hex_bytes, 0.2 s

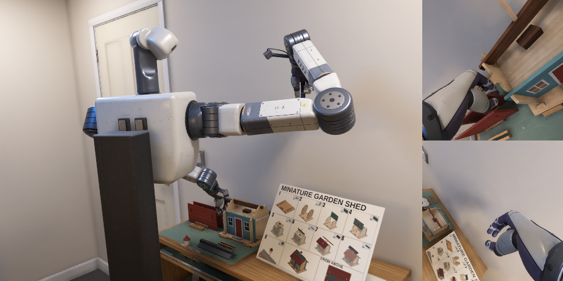R 310 79 1286, 0 100 0, 39 0 92, 14, tips 15 32 124, 23 61 126, 6 61 125, -10 40 66, -21 39 59. L 7 583 1573, -18 97 19, -72 1 -69, 1, tips 15 -38 124, 24 -54 125, 7 -54 125, -9 -40 59, -21 -40 53. Base. Camera 668, -1 15 99, 100 7 0

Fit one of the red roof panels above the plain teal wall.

800800800800800800D9A80080080080080080080080080080080080080080080073681170A7FB7C2804FFF80082780D7FF7F18087FE7F380D800800800800800800800800800
